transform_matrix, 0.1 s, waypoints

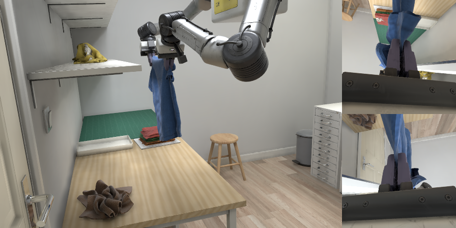R 337 -297 529, 1 47 -88, -100 0 -1, 3. L 334 10 526, 0 -57 -82, 100 0 0, 4. Base. Camera 592 1068 576, -23 -95 -22, -97 25 -6
right matrix: 0.001 -1.000 0.005 0.337 -0.880 0.001 0.475 -0.297 -0.475 -0.005 -0.880 0.529; gripper: 0.003
left matrix: -0.001 1.000 0.000 0.334 0.820 0.001 -0.573 0.010 -0.573 0.000 -0.820 0.526; gripper: 0.004
base: 0.000 0.000 0.000

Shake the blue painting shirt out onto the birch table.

right matrix: 0.001 -1.000 0.002 0.337 -0.881 0.000 0.473 -0.297 -0.473 -0.003 -0.881 0.531; gripper: 0.000
left matrix: 0.001 1.000 -0.001 0.334 0.819 -0.001 -0.573 0.010 -0.573 0.000 -0.819 0.526; gripper: 0.001
